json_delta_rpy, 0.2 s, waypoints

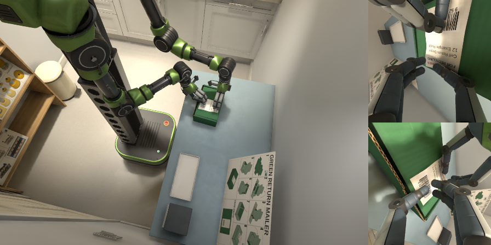R 446 9 989, 76 -23 -61, 58 -18 79, 4, tips 0 -9 144, 12 12 147, -12 12 146. L 530 -8 994, -6 -72 -70, 17 68 -71, 14, tips 0 15 144, 12 -16 147, -12 -16 146. Base. Camera 475 -634 2105, -8 40 -91, 97 22 1

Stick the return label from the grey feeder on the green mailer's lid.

{"right": {"position": {"x": -0.2, "y": -3.6, "z": -7.9}, "rotation": {"roll": -0.6, "pitch": 0.4, "yaw": 0.2}, "grip": 0.19, "thumb": {"thumb_x": 0.0, "thumb_y": -20.6, "thumb_z": 4.0}, "index": {"index_x": 0.0, "index_y": 0.4, "index_z": 0.1}, "middle": {"middle_x": 0.0, "middle_y": 0.4, "middle_z": 0.1}}, "left": {"position": {"x": 2.4, "y": -1.0, "z": -10.5}, "rotation": {"roll": -0.2, "pitch": -0.1, "yaw": 0.0}, "grip": 0.36, "thumb": {"thumb_x": 0.0, "thumb_y": 31.4, "thumb_z": 5.1}, "index": {"index_x": 0.0, "index_y": -0.3, "index_z": 0.1}, "middle": {"middle_x": 0.0, "middle_y": 0.6, "middle_z": 0.4}}, "base": {"forward": -0.1, "left": 0.0, "turn_left": 0.0}}
